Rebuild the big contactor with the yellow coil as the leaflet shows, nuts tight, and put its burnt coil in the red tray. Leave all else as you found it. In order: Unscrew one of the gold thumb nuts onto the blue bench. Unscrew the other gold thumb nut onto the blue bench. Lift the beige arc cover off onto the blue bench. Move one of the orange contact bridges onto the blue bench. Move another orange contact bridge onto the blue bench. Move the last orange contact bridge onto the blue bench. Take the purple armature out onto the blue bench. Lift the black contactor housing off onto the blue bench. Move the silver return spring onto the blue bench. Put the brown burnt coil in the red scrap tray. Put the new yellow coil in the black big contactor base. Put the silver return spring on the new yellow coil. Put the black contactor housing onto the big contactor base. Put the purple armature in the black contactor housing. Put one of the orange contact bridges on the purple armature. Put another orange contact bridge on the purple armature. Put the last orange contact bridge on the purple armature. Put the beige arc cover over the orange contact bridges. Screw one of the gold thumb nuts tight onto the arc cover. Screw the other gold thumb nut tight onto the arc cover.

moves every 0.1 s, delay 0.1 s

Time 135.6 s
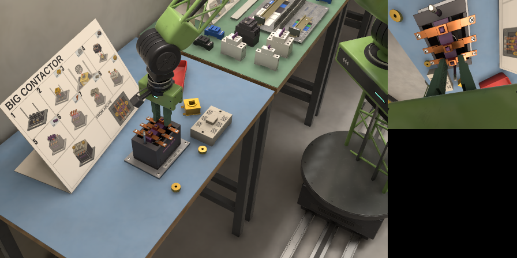C546 R476736485500600500415500553025e558601526

hold
hold
hold
hold
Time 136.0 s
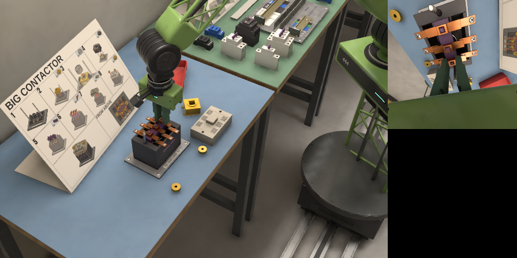C546 R476736485500600500415500553015e557602526

hold
R500488500
R500476499
R501471494
R500477485
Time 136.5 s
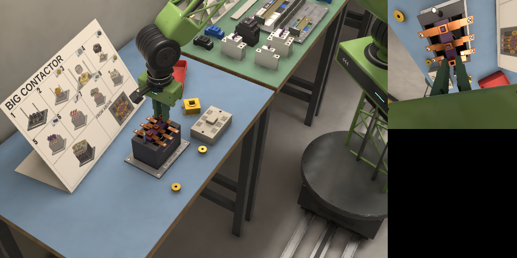C546 R476731485500600500415500553015e559599527

R501491469
R501504455
R501517448
R502522450
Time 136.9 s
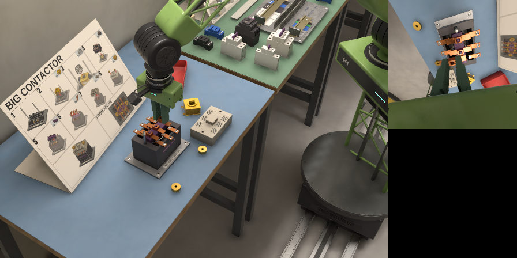C546 R476726473500600500415500553015e561601521

R502528452
R501532453
R501536457
R501539461
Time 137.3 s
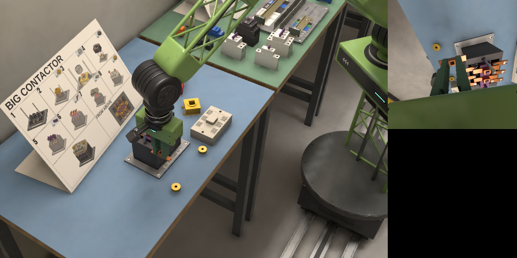C546 R477738452500600501415500553015e558613507

R501540469
R501540477
R500531488
R500520495
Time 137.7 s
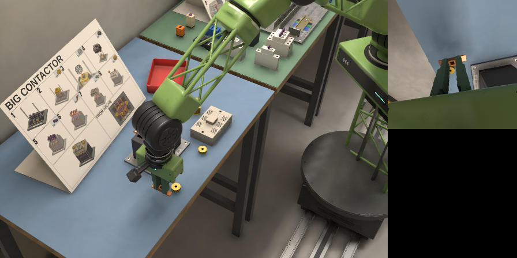C546 R477755438500600501415500553015e554627495

R500509499
R500503500500500500510
R500501500500500500509
R500500500
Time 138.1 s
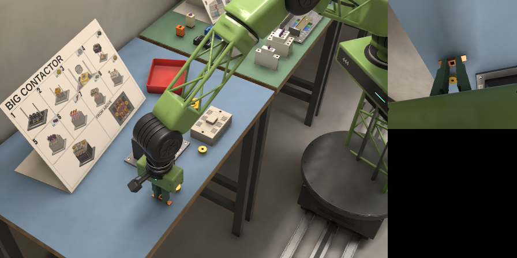C546 R477760436500600500415500553017e552630494

hold
hold
hold
R500488501
R500474502
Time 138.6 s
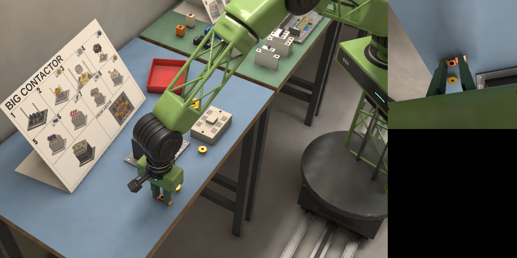C546 R477760436500600500415500553024e552630494

R499461508
R498457515
R497456523
R496459530
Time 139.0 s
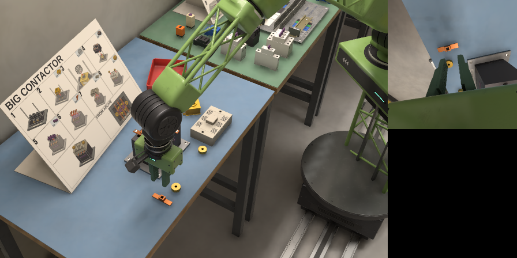C546 R477746440500600500415500553024e556621498

R495465536
R495470540
R494475544
R494482546
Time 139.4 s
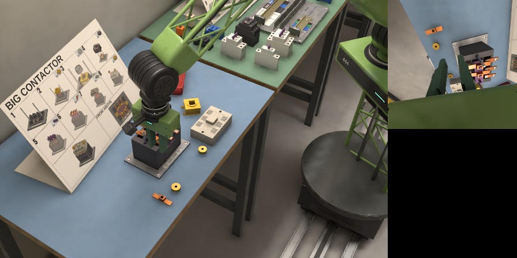C546 R475729457500600500415500553024e559609510

R494494546
R495506542
R496518530
R497524518
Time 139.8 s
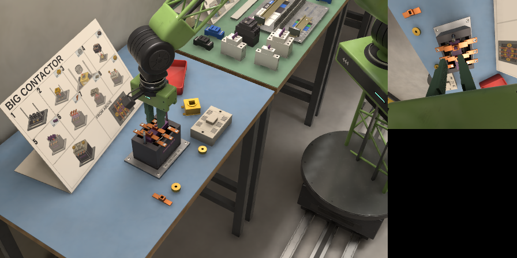C546 R472728476500600500415500553024e559603522

R499522507
R500515502
R501507500
R500503500
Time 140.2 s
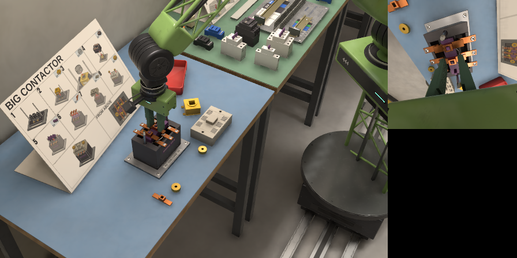C546 R472736479500600500415500553024e556605523

hold
R500500500500500500484
hold
hold
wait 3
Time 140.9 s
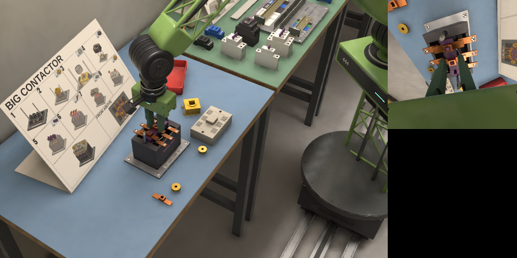C546 R472736479500600500415500553024e555605523

hold
hold
hold
hold
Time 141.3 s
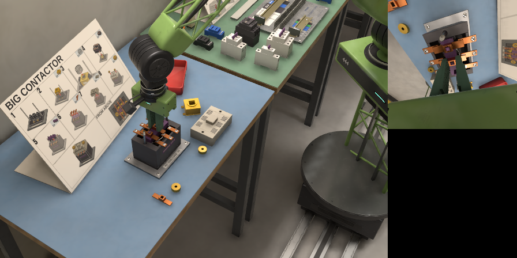C546 R472736479500600500415500553015e555605523

hold
hold
R500489500
R500478499
R500468493
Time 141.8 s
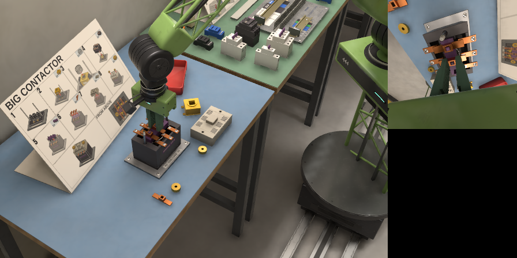C546 R472736479500600500415500553015e556605523

R500467485
R500477473
R499492462
R498508455
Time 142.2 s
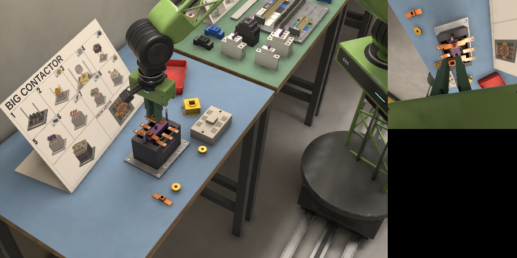C546 R472722472500600500415500553015e560602522

R500517453
R500524455
R499529457
R499532460
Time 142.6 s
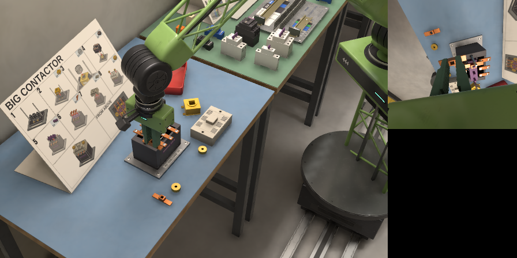C546 R472728453500600501415500553015e557612509

R500535462
R500538466
R499540469
R499540476
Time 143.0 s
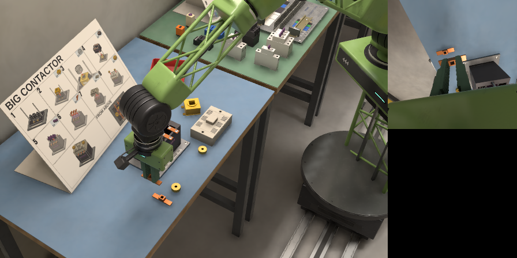C546 R472743437500600501415500553015e553625497

R500537483
R500527491
R500517497
R500508500
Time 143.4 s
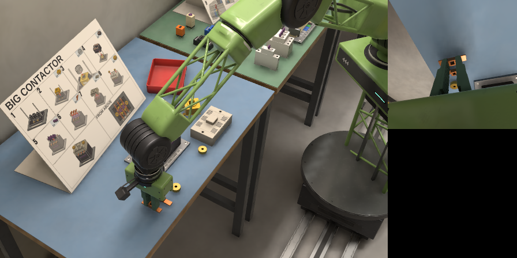C546 R471758428500600500415500553015e550637490

R500502500500500500510
R500501500500500500509
hold
hold
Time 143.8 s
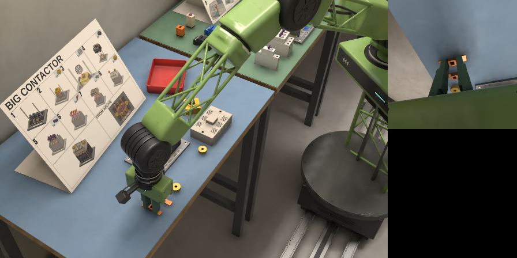C546 R471760428500600500415500553022e550638490

R500500500
hold
hold
R500488502
R499474506
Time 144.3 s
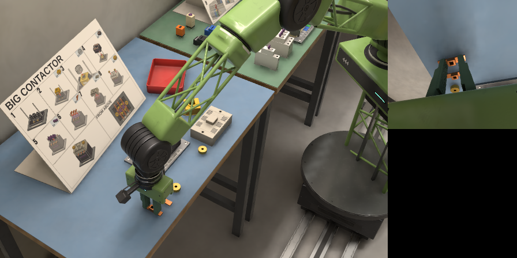C546 R471760429500600500415500553024e550638490

R499462515
R498459524
R498458531
R498461535
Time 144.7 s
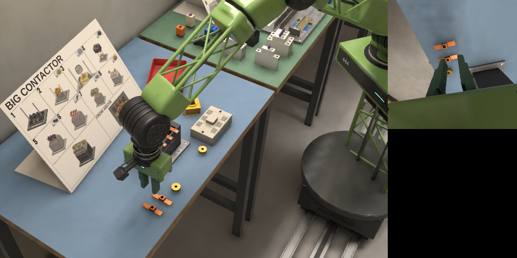C546 R471746434500600500415500553024e552628496

R496465538
R497467541
R497471544
R496478545
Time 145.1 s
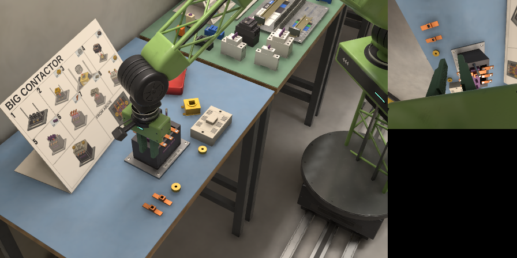C546 R470729453500600500415500553024e556614508

R496491542
R497504536
R498519524
R499527514
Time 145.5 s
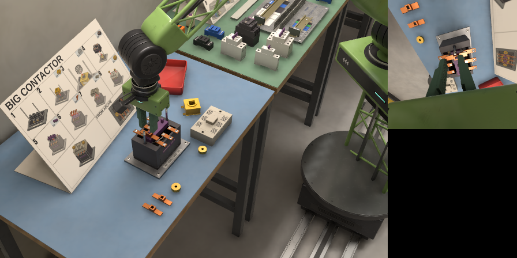C546 R468727470500600500415500553024e556606519

R500525506
R500516502
R500507500
hold
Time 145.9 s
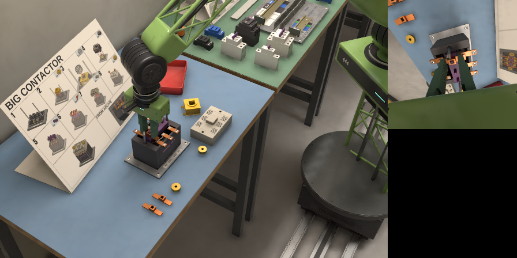C546 R468736472500600500415500553024e553609519

R500500500
R500500499500500500484
hold
hold
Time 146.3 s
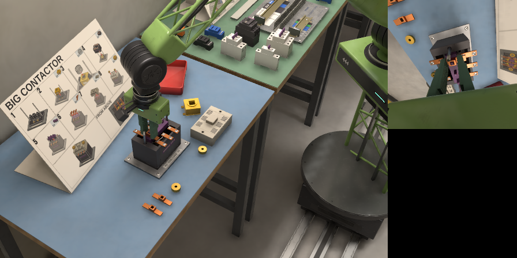C546 R468736472500600500415500553016e553610519

hold
hold
hold
hold
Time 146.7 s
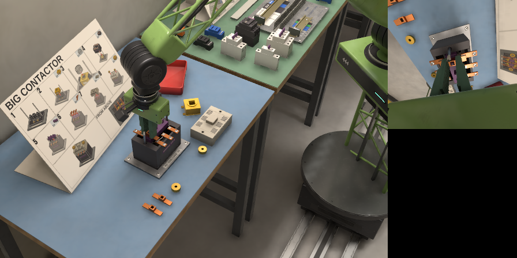C546 R468736472500600500415500553015e553610519

hold
R500490500
R500478499
R500469495
R499469487
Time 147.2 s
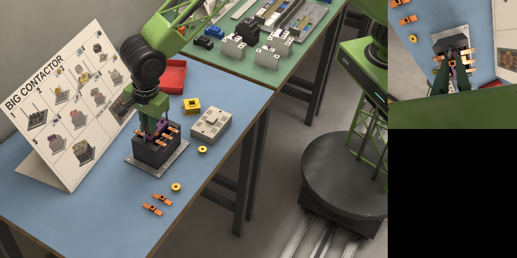C546 R468732472500600500415500553015e554608520

R498480474
R497494463
R496510456
R496518455
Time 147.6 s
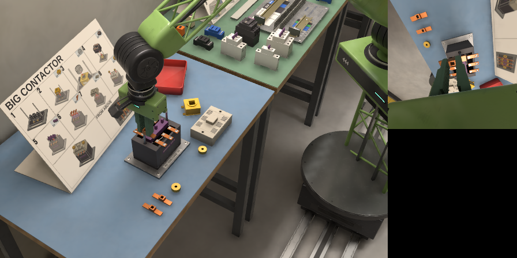C546 R467724459500600500415500553015e556609515

R495525455
R496530457
R496532460
R497534462
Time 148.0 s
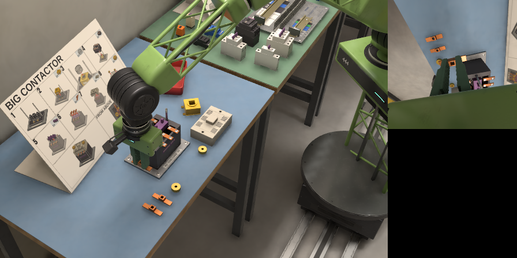C546 R465733443500600501415500553015e552622502

R497536464
R497538467
R497537473
R498534480
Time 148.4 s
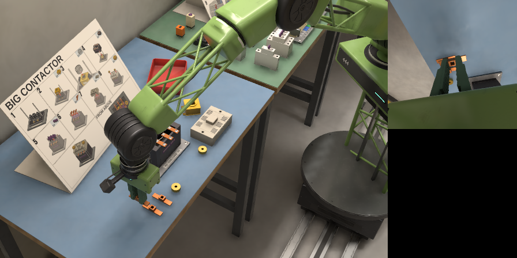C546 R464750426500600501415500553015e548638491

R499526488
R500517496
R500508500
R500501500500500500510
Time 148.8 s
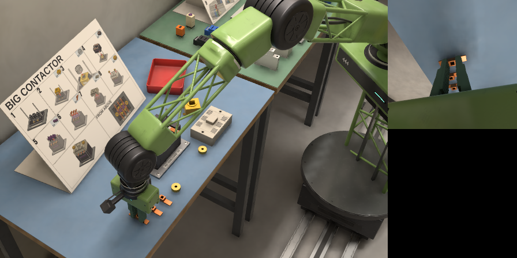C546 R463760421500600500415500553015e546648486

R500501500500500500509
R500500500
hold
hold
hold
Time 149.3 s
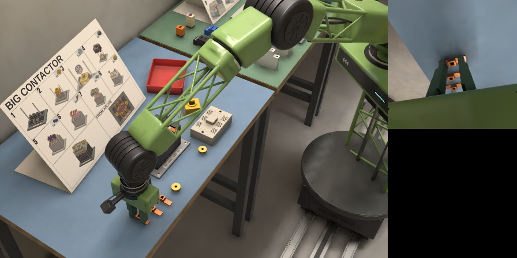C546 R463760421500600500415500553024e546648486

R500486502500501500500
R501472504500504500500
R502459512500511500500
R503457521500519500492
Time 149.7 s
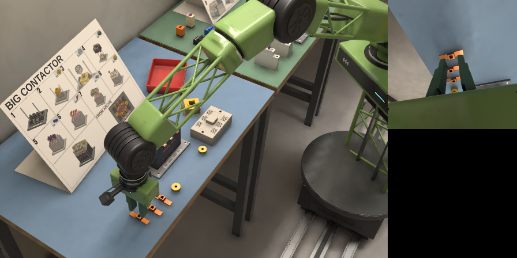C546 R464752423500600500418500557024e547644487

R504457531500528500500
R506461537500534500500
R506470539500538499500
R506475540500539499500
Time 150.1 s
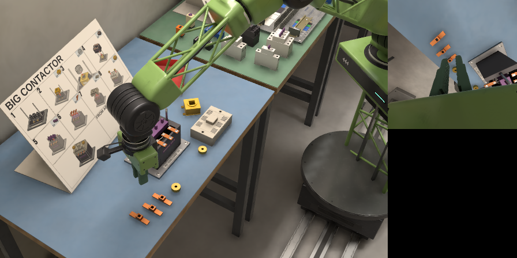C546 R466735436499600500450500586016e551628497

R506480541500539500500
R506483543500539500500
R507486546500539499500
R507491549501538499500
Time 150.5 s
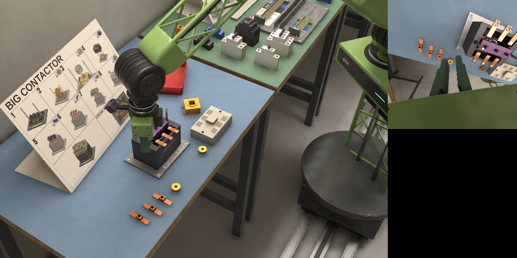C546 R468727455500600499506501600016e555613509

R508499551501533500500
R507508547500526500500
R505519534500517500500
R502527520501509500500
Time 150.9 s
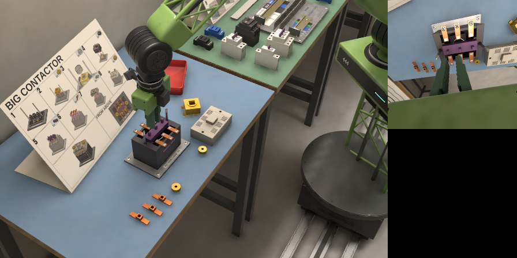C546 R472728475500600499549501587016e558604521

R502525508
R501517503500500500484
R500508501
hold
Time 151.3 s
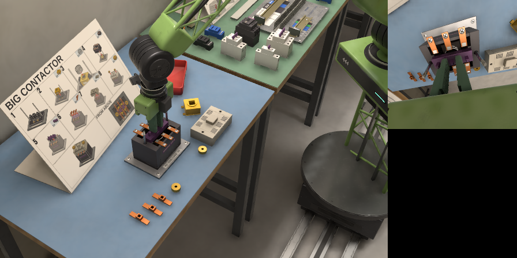C546 R472737479500600500553500585013e555605523

hold
hold
hold
hold
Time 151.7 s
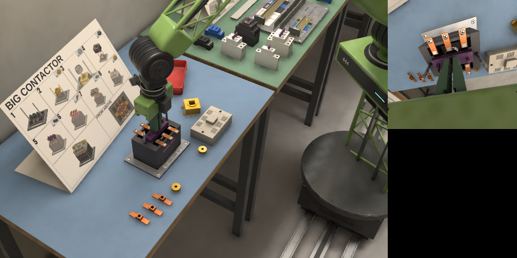C546 R472737479500600500553500585005e555606523

hold
R500489499
R502479498
R510470494
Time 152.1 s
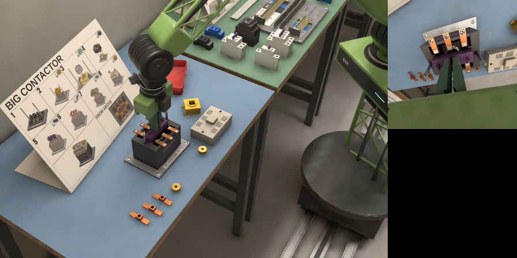C546 R472734478500600500553500585005e555605523

R518469489
R528478483
R534493479
R534513479
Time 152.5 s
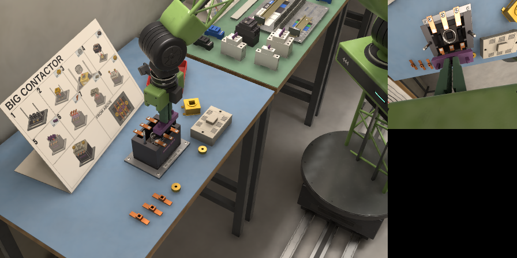C546 R481724473499600500553501585005e564598522

R531527481
R523539486
R516544490
R509543495
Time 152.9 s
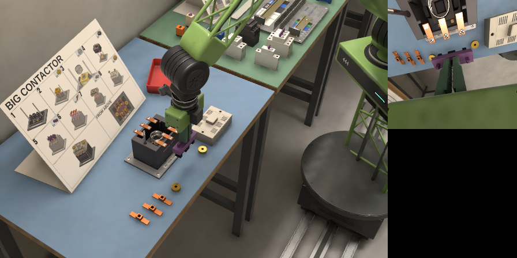C546 R493737466499600500553500585005e567598516

R505538497
R502527499
R500517500
R500507500
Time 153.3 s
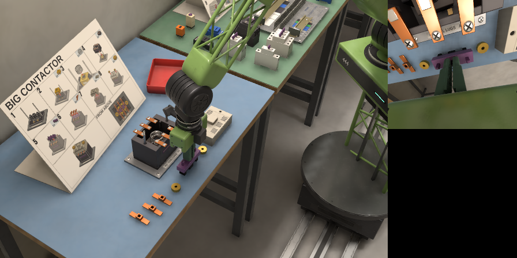C546 R495752464500600500553500585005e563606510

R500502500500500500510
hold
R500500500
hold
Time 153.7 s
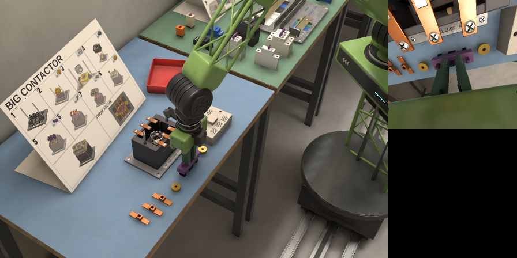C546 R495753464500600500553500585016e562607510

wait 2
R499488501
R498475502
R495463508
R491460515500500499508
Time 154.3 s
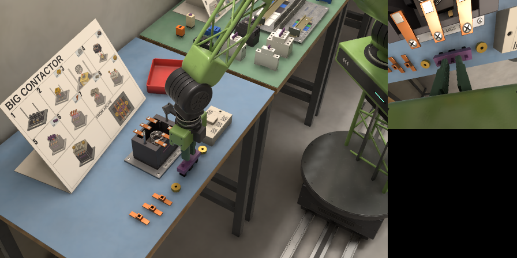C546 R495750465500600500553500585016e564604511

R486459523
R483463527
R479470531
R478478534
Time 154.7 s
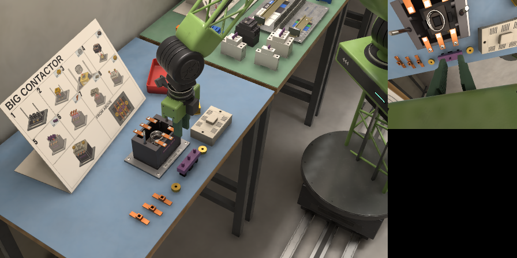C546 R489731474500600500553500585024e567596521

R480492531
R484507526
R488526517
R493537511
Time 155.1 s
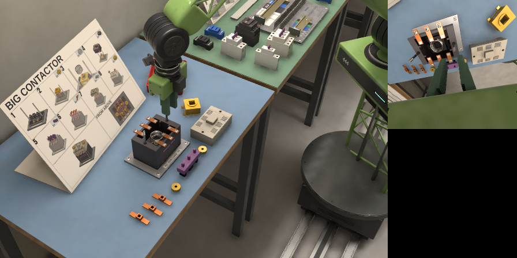C546 R481727487500600500553500585024e564595529

R497538504
R499533501
R500524500
R500516500
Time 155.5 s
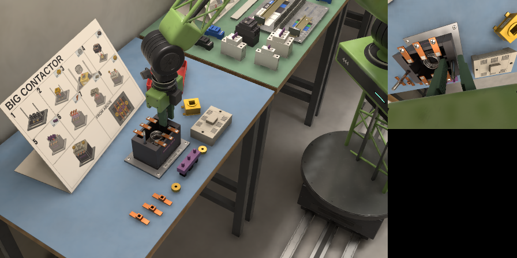C546 R479742489501600500553500585024e556602528

R500506500
hold
R500500500500500501476
hold
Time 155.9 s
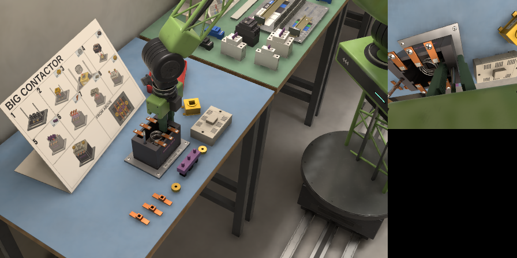C546 R479746490500600500553500585024e555604527

hold
hold
hold
hold
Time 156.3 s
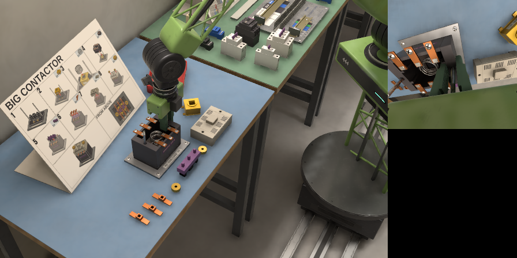C546 R479746490500600500553500585017e555604527

hold
hold
R500489500
R500477500
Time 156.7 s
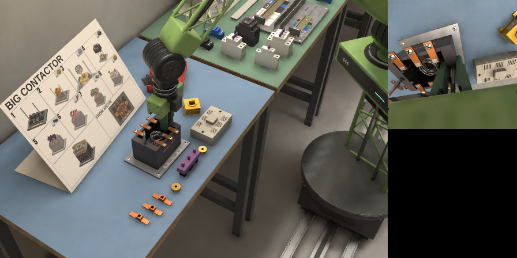C546 R479746490500600500553500585016e555604527

R500464500
R500457500
R500455500
R500455499
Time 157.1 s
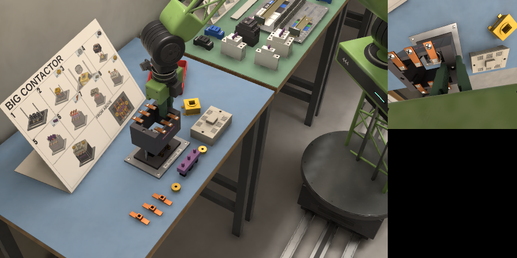C546 R479730490500600501553500585016e560598529

R500458499
R499461499
R494468493
R489475485
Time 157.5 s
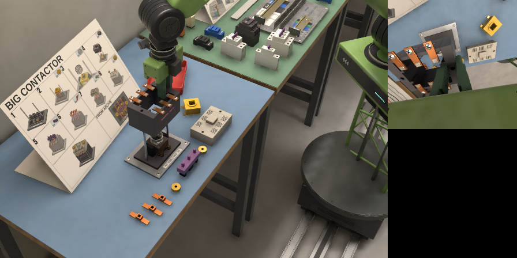C546 R479713489500600500553500585016e567591533

R480485473
R472493463
R468503459
R470512460
